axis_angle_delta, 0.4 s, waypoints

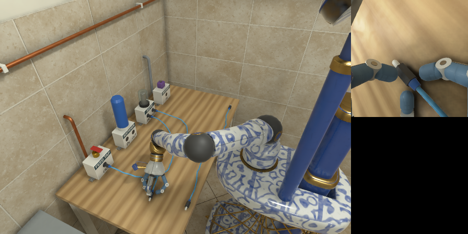R 449 286 9, -12 63 -77, 15 -75 -64, 31, tips 0 -24 133, 22 9 132, -21 9 131. Camera 81 756 907, 35 -70 -63, -91 -42 -3

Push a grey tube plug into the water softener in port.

position: -0.1 0.3 -0.6; rotation: 0.84 0.53 0.11 0.7; gripper: 1.9; thumb: 0.0 0.8 0.0; index: -0.8 0.0 0.0; middle: 0.6 0.0 0.1
